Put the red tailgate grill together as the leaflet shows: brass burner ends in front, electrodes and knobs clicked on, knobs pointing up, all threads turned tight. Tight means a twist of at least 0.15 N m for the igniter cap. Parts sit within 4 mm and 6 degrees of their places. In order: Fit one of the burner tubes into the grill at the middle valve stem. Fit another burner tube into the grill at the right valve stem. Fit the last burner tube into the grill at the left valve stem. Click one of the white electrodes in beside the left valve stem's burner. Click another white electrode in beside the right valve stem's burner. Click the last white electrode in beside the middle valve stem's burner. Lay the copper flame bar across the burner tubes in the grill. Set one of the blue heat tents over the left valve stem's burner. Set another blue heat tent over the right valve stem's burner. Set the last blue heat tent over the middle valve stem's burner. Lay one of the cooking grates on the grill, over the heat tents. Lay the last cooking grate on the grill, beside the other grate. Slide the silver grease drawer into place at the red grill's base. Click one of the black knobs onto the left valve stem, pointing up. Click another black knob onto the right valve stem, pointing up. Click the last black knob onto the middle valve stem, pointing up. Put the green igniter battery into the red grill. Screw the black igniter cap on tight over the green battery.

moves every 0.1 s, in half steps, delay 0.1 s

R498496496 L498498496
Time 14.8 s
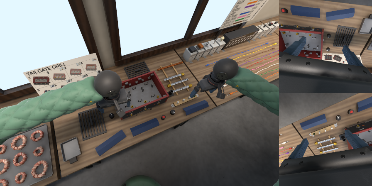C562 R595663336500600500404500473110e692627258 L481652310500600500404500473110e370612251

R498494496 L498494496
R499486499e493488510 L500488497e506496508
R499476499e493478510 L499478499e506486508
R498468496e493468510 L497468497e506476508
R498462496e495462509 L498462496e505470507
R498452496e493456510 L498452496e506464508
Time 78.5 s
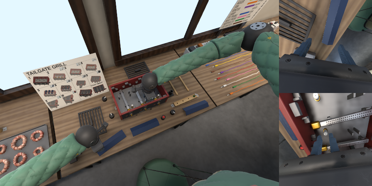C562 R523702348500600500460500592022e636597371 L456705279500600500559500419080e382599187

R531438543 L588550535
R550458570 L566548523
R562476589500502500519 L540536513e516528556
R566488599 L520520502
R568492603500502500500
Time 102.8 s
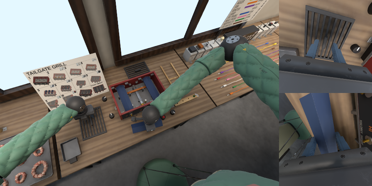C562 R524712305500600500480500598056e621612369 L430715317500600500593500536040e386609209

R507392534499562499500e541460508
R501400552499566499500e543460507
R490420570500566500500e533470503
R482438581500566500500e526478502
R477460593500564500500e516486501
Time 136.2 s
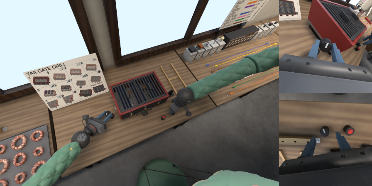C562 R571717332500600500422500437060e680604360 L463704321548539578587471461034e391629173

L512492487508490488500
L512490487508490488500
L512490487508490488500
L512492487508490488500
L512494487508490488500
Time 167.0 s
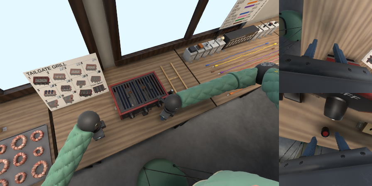C562 R554718322501600500560500580055e673636352 L456695291500600500455500589048e412666175

R501536499e493510499
R503528500
R503520500501500501460
R503510497500500500460
R503502497500500500460
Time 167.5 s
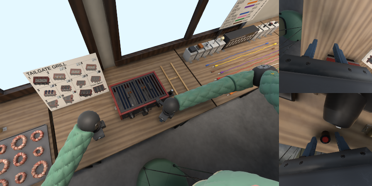C562 R554727322500600500560500580051e672639351 L456696291500600500455500589048e412666175

R503498500500500500460
R503498500
hold
R501494499
R504472501
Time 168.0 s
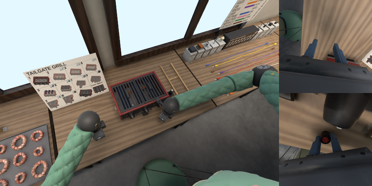C562 R554727322501600500560500580029e672640351 L456695291500600500455500589048e412666175

R506446508500498500500
R511416524500496500500
R517400540500494500500
R523392554500494500500
R525396561500492500500
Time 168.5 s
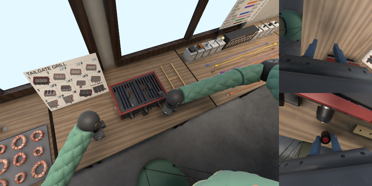C562 R556708329500600500557499582029e676631353 L456695291500600500455500589048e412666175

R527402571500492500500
R527408580500492500500
R528424585500494500500
R526444587500494500500
R520476570
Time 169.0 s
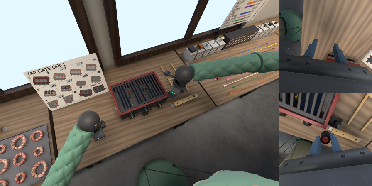C562 R563686349500600500551500586029e687614354 L457695291500600500455500589048e412666175

R512502549500498500500
R507514525
R503512508
R501506499
hold
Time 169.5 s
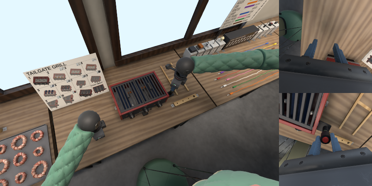C562 R565686359500600500550500587029e690611353 L457695291500600500455500589048e412666175

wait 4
R500498497
hold
hold
hold
R500514497
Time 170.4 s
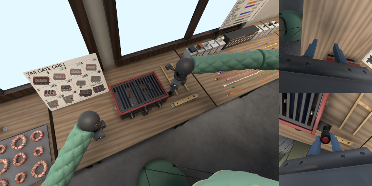C562 R565687358500600500550500587029e690612353 L457695291500600500455500589048e412666175

R500528497
R501528499
R501518499
R500514497
R500512497e489500506
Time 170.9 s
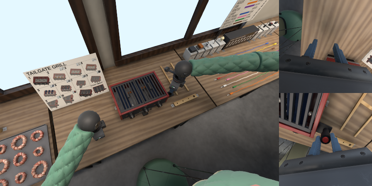C562 R565692358500600500550500587029e689614353 L457695291500600500455500589048e412666175

R501508499e490500505
hold
hold
hold
R501502499
R503496497
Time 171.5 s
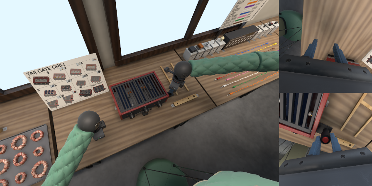C562 R565693358501600500550499587029e688613353 L457696291500600500455500589048e412666175

R503494497
R503496497
R503502497
R503508497
hold
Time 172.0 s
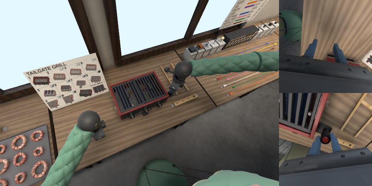C562 R565693358500600500550500587029e689614353 L457695291500600500455500589048e412666175

R500502497
hold
hold
R500502497500542500500
R500502497500586500500
R500502497500608500500
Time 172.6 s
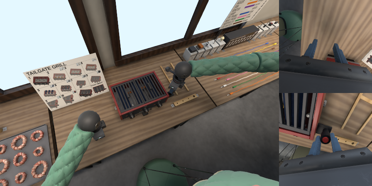C562 R565694358500600500566500575029e689614353 L457695291500600500455500589048e412666175

R500502497500608500500
R500502497500608500500e494520497
R500502497500608500500
R500502497500608500500
R500502497500608500500
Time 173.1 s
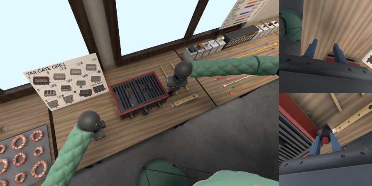C562 R565694358500600500600500498029e690620351 L457695291500600500455500589048e412666175

R500502497500608500500
R500502497500606500500
R500502497500606500500
R500502497500610500500e493526493
R500500497500608500500
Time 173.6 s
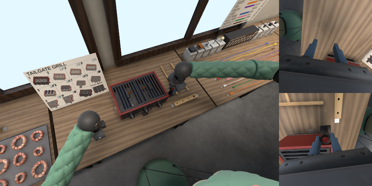C562 R565694358500600500546500411029e690627348 L457695291500600500455500589048e412666175

R500500497500606500500
R500500497500608500500
R500500497500608500500
R500500497500608500500e493528490
R500500497500608500500
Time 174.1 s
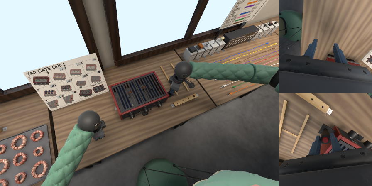C562 R565694358500600500453500412029e690633345 L457695291500600500455500589048e412666175

R500500497500608500500
R500500497501608499500
R500500497500608500500e488532489
R500500497500606500500
R500500497500608500500
